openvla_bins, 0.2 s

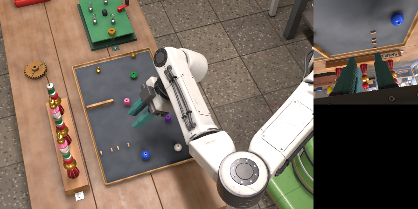R -57 37 1179, -61 60 52, 31 79 -53, 32. Base. Camera 1095, 0 -56 -83

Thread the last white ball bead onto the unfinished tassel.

159 145 131 128 128 128 88 128 128 128
